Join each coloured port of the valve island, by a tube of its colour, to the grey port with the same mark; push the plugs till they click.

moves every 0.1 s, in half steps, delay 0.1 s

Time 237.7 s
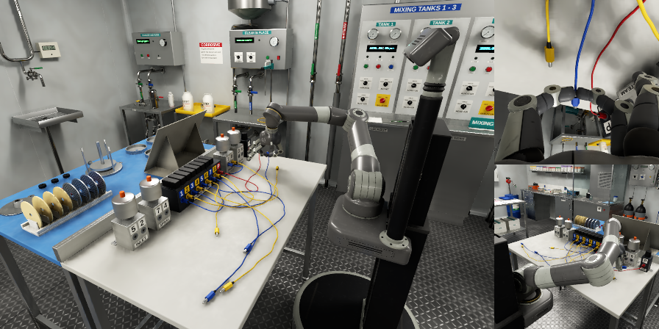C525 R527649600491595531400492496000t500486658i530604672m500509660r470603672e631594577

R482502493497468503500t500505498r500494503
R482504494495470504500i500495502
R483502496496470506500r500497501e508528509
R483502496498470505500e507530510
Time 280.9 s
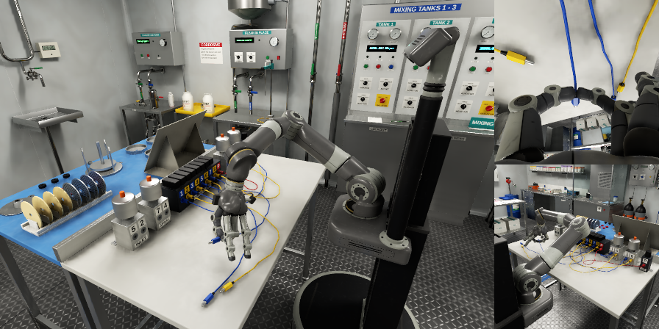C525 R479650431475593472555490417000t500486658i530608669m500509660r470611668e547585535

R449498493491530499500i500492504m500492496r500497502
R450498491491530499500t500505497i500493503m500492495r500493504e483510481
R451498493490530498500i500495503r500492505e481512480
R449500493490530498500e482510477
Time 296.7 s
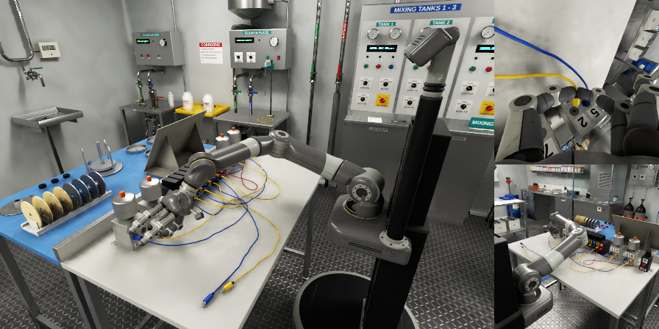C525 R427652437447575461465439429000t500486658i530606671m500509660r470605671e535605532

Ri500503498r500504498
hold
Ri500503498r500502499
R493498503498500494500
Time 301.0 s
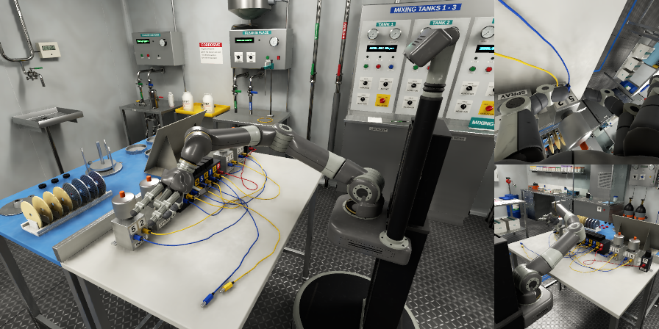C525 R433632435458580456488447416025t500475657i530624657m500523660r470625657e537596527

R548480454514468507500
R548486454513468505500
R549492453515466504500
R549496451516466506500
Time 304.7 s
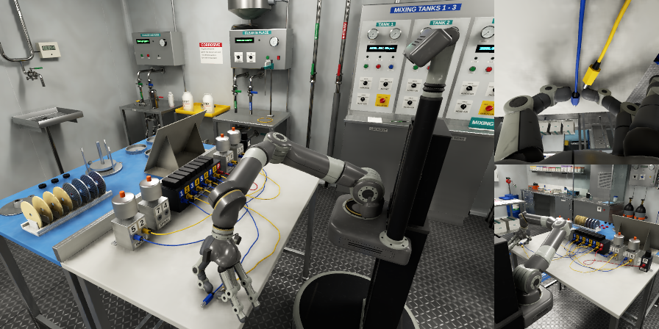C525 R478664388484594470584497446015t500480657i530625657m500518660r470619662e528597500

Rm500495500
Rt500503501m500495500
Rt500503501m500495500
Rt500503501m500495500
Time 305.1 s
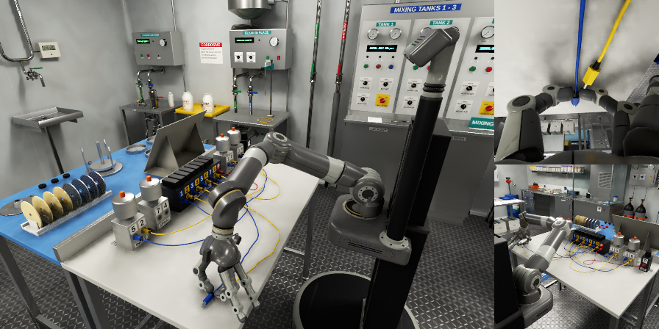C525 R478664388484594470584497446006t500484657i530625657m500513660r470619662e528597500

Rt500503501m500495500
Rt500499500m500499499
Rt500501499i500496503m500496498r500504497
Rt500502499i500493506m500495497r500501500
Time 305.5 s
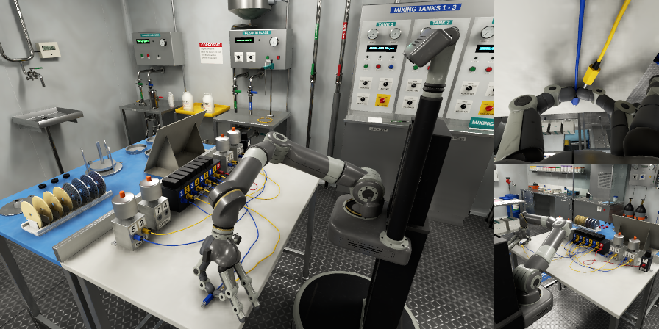C525 R478663388484594470584497446001t500486658i530625657m500510661r470619662e528597500

Ri500493506r500498502
Ri500492506r500495504
R500500500i500492506r500495504
R501490502i500492506
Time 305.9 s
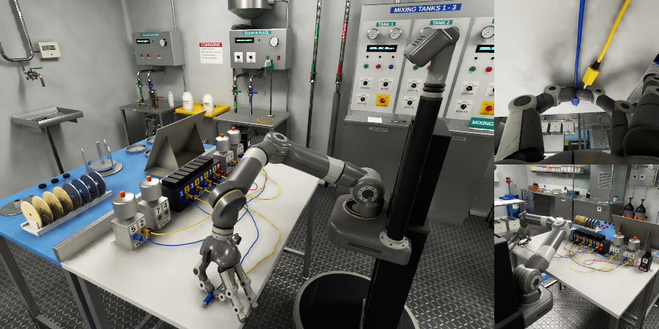C525 R478664388484594470584497446001t500485657i530617663m500509660r470618663e528597500

R498474505499502498500i500492505r500497502
R491450515497506499500t500502499i500495503m500497498r500499500
R486434528493510499500
R482436538488518497500r500498501e512488543
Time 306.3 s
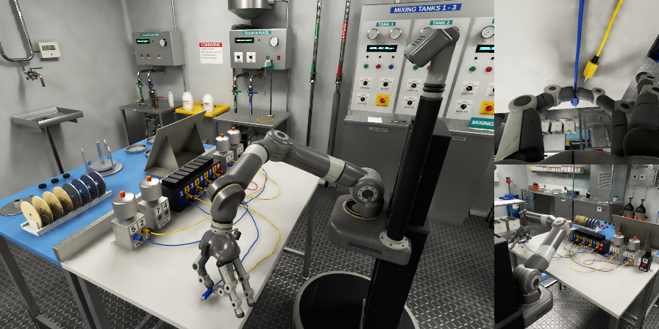C525 R478658390484594469583495444000t500485658i530608669m500509660r470613666e530594501

R478448544482526494500i500501499r500496502
R476462545482530493500
R476466545482530493500
R475472548480530493500
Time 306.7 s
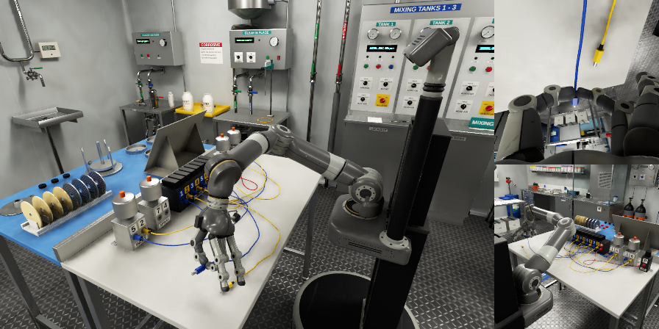C525 R473646399481590461571485431000t500485658i530609668m500509660r470610668e533592512

R475478550480528493500
R474480550481528495500i500500501m500496498r500500501e513520555
R473484549482530494500i500498501r500498501e514522553
R474488550482530493500i500497502r500497502
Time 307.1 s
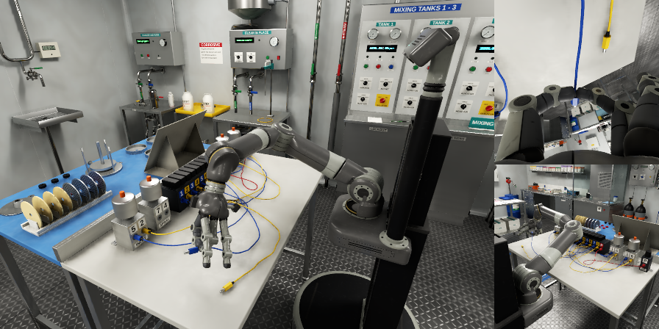C525 R467640409476585453553471420000t500485658i530610668m500509660r470610668e536595525

R472488551480530493500i500496502r500497502
R472490551480530493500r500498501
R472494551482528494500
R472498551482528494500e519524544
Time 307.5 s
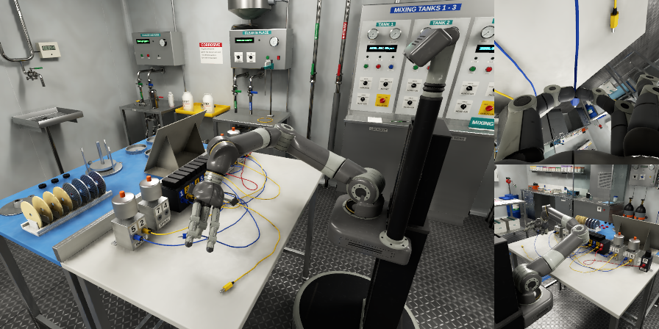C525 R461637421468579447531456416000t500485658i530606670m500509660r470607670e540599536

R472500551481530495500e519528544
R470502552480530493500e521528543
R472504551482530493500e521524539
R472508551482530494500
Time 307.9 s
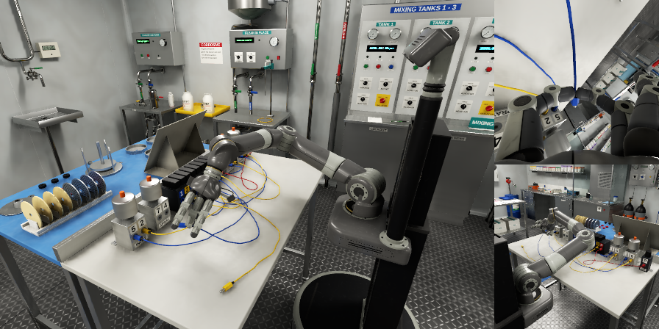C525 R454637432459572444510443419000t500485658i530606670m500509660r470606670e544605545

R471512549481528495500
R470516547481528495500
R470520547482530494500
R468528546482530494500e512532523
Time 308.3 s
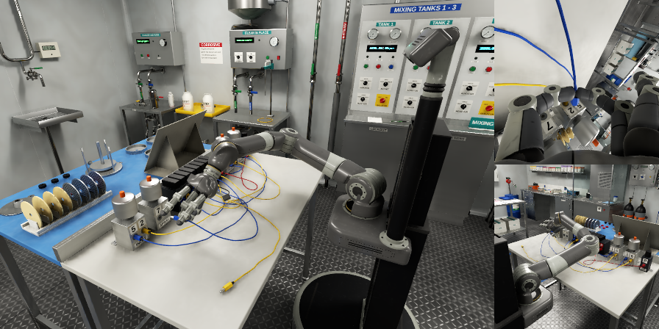C525 R447639443450566444489431428000t500485658i530606670m500509660r470606670e548610553

R466536543482526494500e509540522
R464542539488520497500e504536514
R469542529493512499500
R477536516
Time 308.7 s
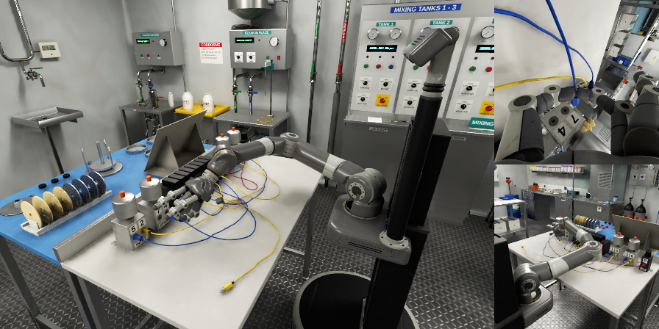C525 R439647453442562447473424441000t500485658i530606670m500509660r470606670e550617557

R484522509i500501500m500497499r500501500
R493508505i500502499r500503499
Ri500503498
R500500500r500502499
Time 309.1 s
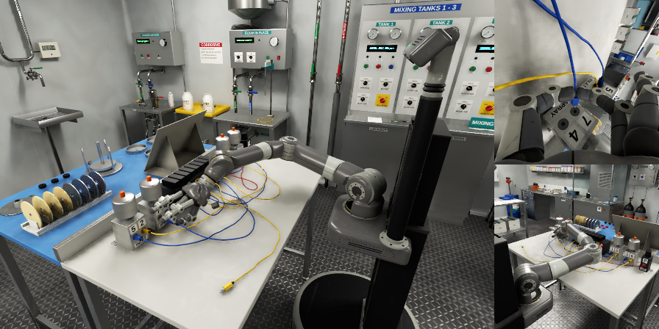C525 R435652456441561447471423443000t500485658i530607670m500509660r470607670e550621557

hold
hold
R492498506499498498500i500501500r500501499
R483496512499496498500
R479498511499496498500
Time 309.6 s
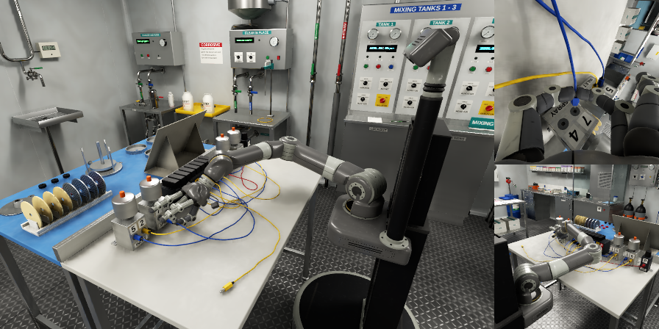C525 R435652456442561447471423443000t500485658i530610668m500509660r470609669e549621557

R481500510499498498500
R484500509
R488498507
R488498507
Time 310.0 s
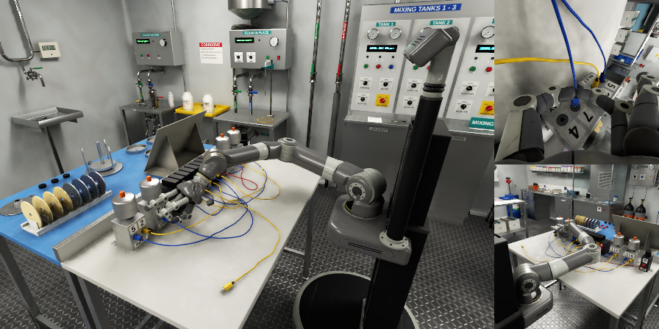C525 R430652458443562446471423442000t500485658i530610668m500509660r470610668e548622555

R488500507
hold
R495500504
hold
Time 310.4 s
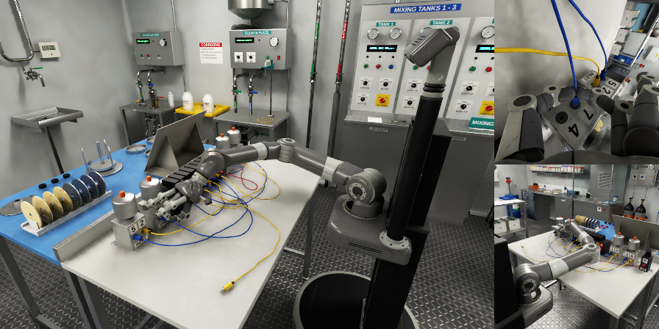C525 R429652459444562446472423442001t500485658i530610668m500509660r470610668e547622555

hold
R493500505500502500500m500496498
R492500506499504498500i500498501r500498501
R490500507499506498500r500497502e493502494
R492500506499506498500i500497501r500497502
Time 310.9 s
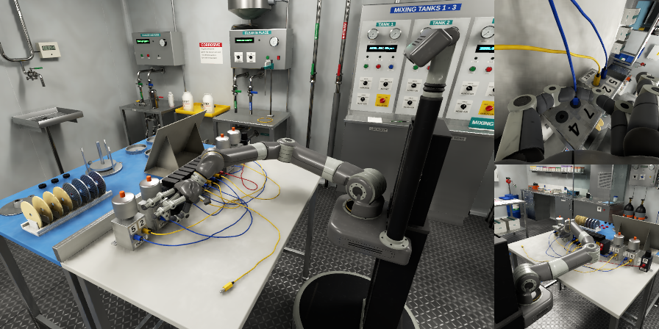C525 R428652460443562446470423443001t500485658i530609669m500509660r470609669e547622554

R491500508499504498500i500497501
R488500512
R486500513
R483500516
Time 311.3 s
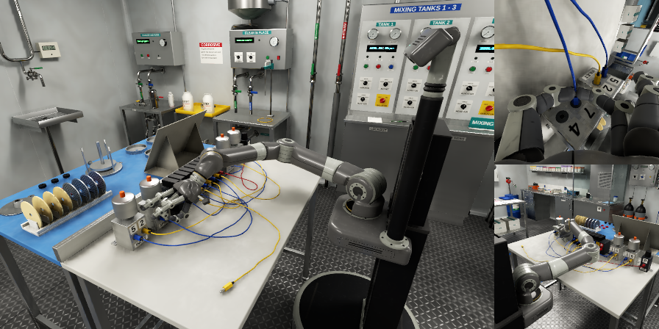C525 R427652460443563447468424444001t500485657i530605670m500509660r470606670e546622554

R481500517
R481500517
hold
hold
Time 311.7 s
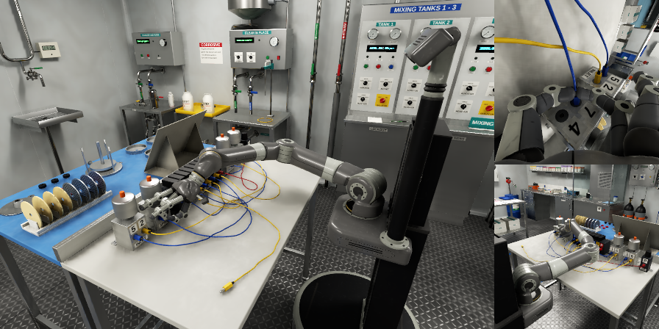C525 R426652460444563447468424444001t500485657i530605670m500509661r470606670e545622553

R491500510r500499500
R496500502t500499500i500505498m500500498r500504498
R498498501t500494500i500511493m500507499r500513491
R500498500t500491501i500514490m500513500r500518487
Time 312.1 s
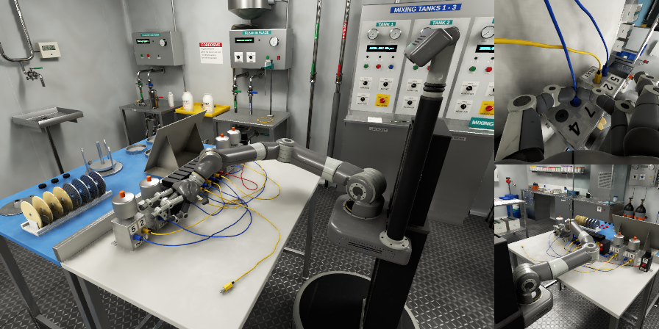C525 R426652460443563447468424444002t500485657i530609669m500510660r470609669e546622553

R505492507t500490501i500514489
R515480511t500491501
R529458507503496501500t500496500m500503500e517482514
R540442498505492502500t500499500
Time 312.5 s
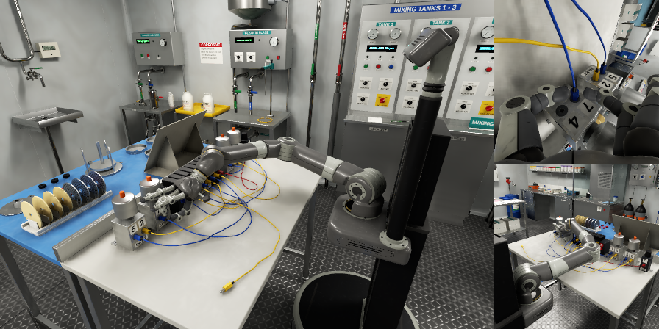C525 R428649462443563447468424444023t500475658i530623658m500522660r470624658e547620555

R548436480512484502500
R550438465519476503500
R551448456521472504500e498452481
R549460453521472504500e495460478
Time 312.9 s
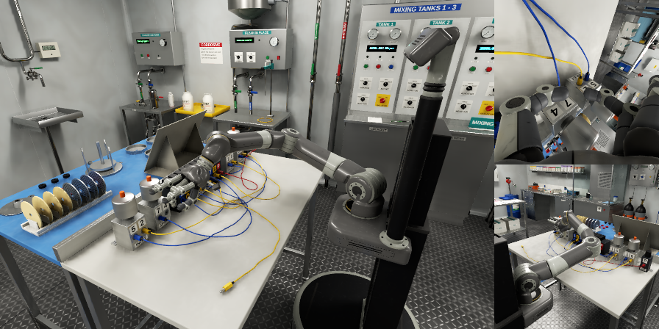C525 R439635456448567447479430432024t500475658i530624657m500522660r470624657e550611555

R550468448521472504500e493460475
R550474444521472504500
R550480444521472504500
R552484443519470505500
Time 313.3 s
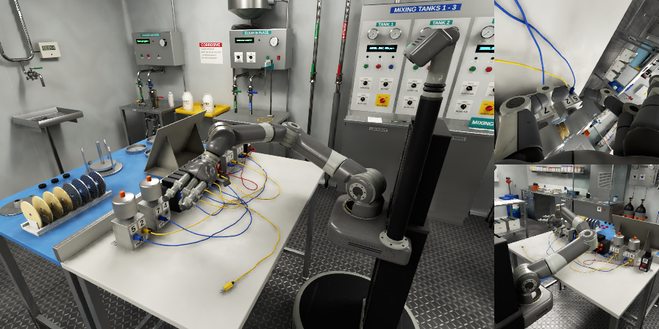C525 R451629445457574448497442419024t500475658i530624657m500522660r470624657e549601549

R554490442519472505500e490468467
R554494442521472504500e489470463
R554498442521472504500e490468461
R552502443521472504500e489468459
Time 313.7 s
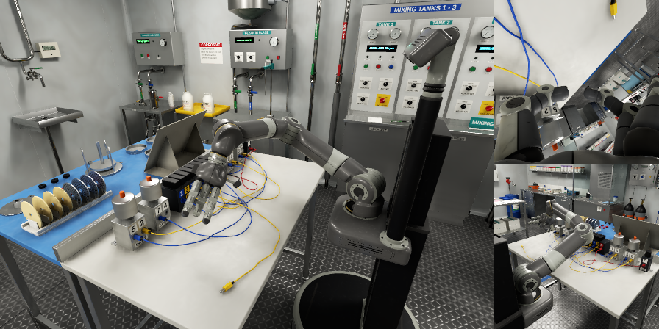C525 R463627432465581452519456412024t500475658i530624657m500522660r470624657e547593542

R552508443521472504500e488470457
R552512443521472504500e489472455
R553518445521472504500e489476455
R553520445519472505500
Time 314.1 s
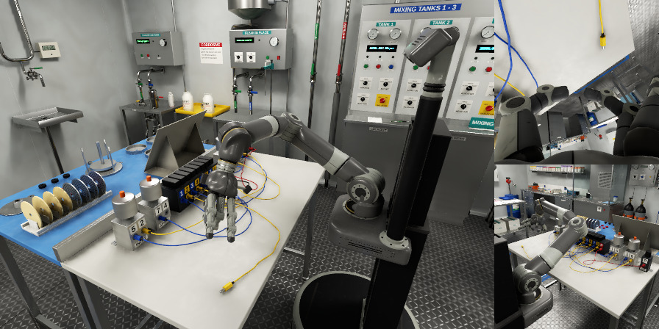C525 R475629419472587459539472412024t500475658i530624657m500522660r470624657e545586532

R551526446519472505500
R550534448521472504500
R548544449521472504500e484490448
R547554452519474505500e481498451
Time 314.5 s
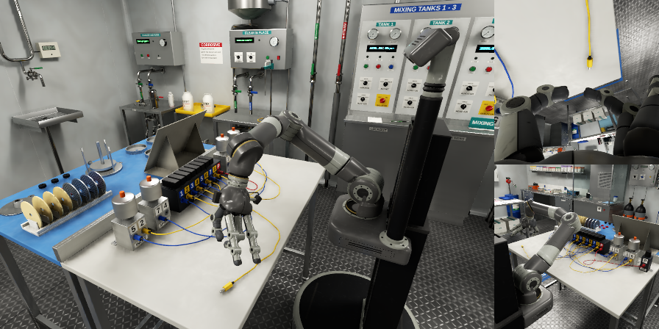C525 R486636407476592468559487420024t500475658i530624657m500522660r470624657e542581521

R538564462514482503500e482506464
R528564473508488503500e484514477
R516552487e487518490
R507534495
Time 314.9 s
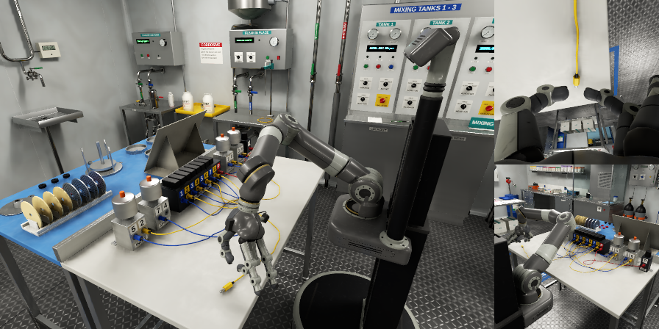C525 R494650400477594474569497428024t500475658i530624657m500522660r470624657e538582513

R502516499
hold
R501500502
hold
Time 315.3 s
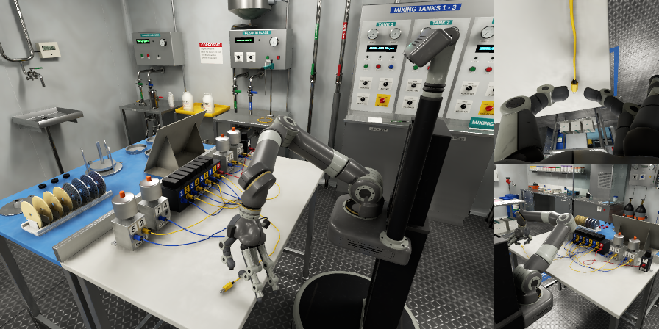C525 R494653399477594474569496428024t500475658i530624657m500522660r470624657e537584512

hold
hold
R497510497t500501500m500499499
R493524494t500503499i500496504m500496498r500497503
R491532493500498500500t500501500i500501500m500499500r500500499
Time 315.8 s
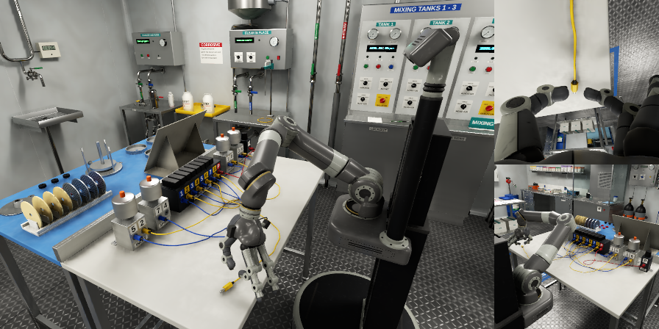C525 R494654399477594474569496428024t500475658i530624657m500522660r470624657e537585512

R493532494t500502499i500497502m500497499r500498502
R496530495t500502499i500496503r500495504
R498524496i500494505m500497499r500492506
R500516500t500502501i500506494m500499501r500503498
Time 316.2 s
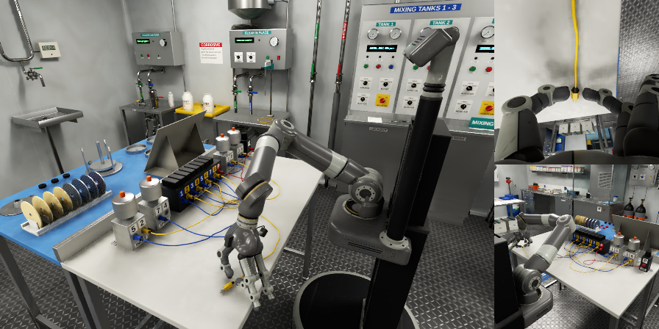C525 R492661398478594474569496428019t500477657i530618662m500519659r470622659e535588511

R499510503t500500501i500508493m500499501r500505496e494510502
Rt500501500i500505496m500498500r500500501
Rt500501500i500500499m500497499r500492506
Rt500500501i500505496m500501500r500502498
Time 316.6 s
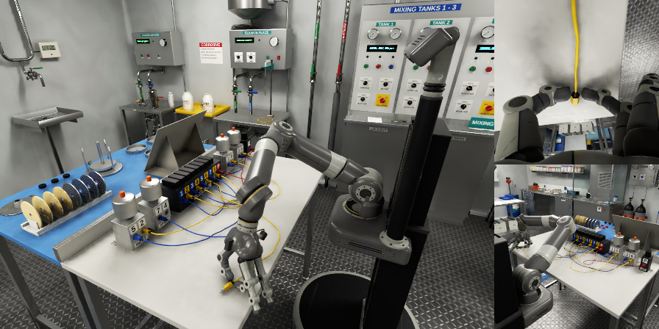C525 R492664398478594474569496428015t500479657i530619662m500518659r470623659e534589511

Rt500500502m500502501
Rt500503501i500508493m500497501
Rt500504501
Rt500504501m500495500
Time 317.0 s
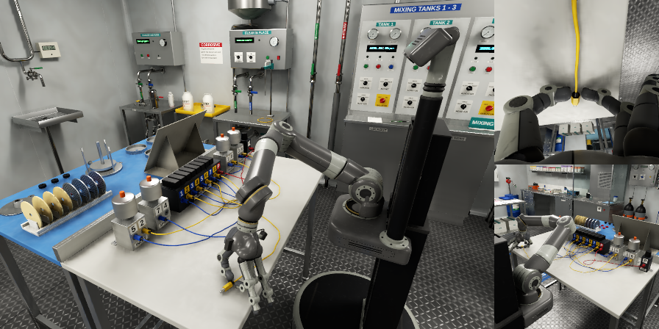C525 R492664398477594474569496428014t500480657i530621660m500517660r470623658e534589511

Rt500504501m500495500
Rm500495500
Rt500503501m500495500
Rt500503501m500495500
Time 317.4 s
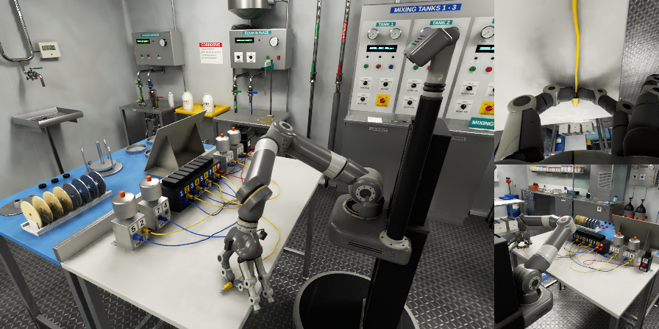C525 R492664398477594474569496428003t500485657i530622660m500511660r470624657e534589511

Rt500499500m500498499
Rt500502499i500500499m500495497r500495504
Ri500497502r500493506
Ri500496504r500492506
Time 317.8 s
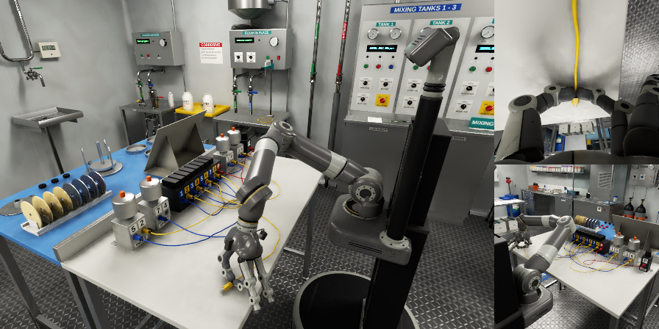C525 R492664398478594474569496428001t500485657i530621660m500509660r470623658e534589511

Ri500498502r500492506
R502500499i500499500r500492506
R500488500i500498501r500493505
R497472503i500497502m500496498r500493505
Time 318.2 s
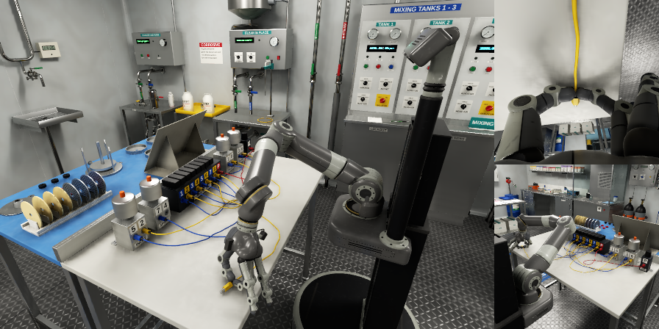C525 R492664398478594474569496428000t500485657i530615665m500509660r470614666e534589511

R489448515497504499500i500495503r500497502
R482432529495508498500e519480524
R472434542490518498500r500501499e519490540
R463444551485528496500r500502499
